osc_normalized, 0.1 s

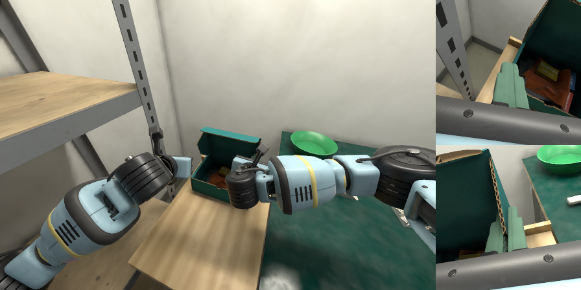R 617 -205 161, 81 -50 -30, -53 -85 -2, 3. L 599 50 199, 82 -21 -53, -24 -97 0, 0. Base. Head -8 36. Camera 217 -12 525, 80 -11 -59, -14 -99 0

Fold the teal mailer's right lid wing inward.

[0.000, 0.000, 0.000, 0.000, 0.000, 0.000, 0.94, 0.050, -0.023, -0.024, -0.012, -0.040, 0.015, 1.00, 0.000, 0.000, 0.000, 0.000, 0.000]
